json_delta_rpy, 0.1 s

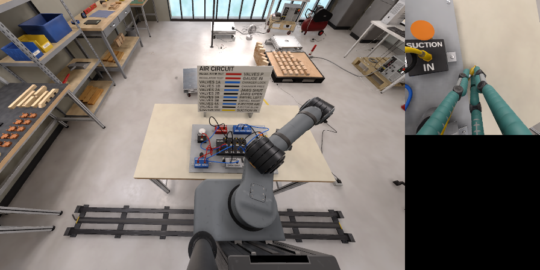R 482 -368 20, 38 -33 -86, 49 -72 49, 15. Base. Head 0 57. Camera 10 169 911, 54 0 -84, 0 -100 0

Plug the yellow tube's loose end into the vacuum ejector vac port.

{"arm": {"position": {"x": 0.5, "y": -1.0, "z": 3.5}, "grip": 0.00}}
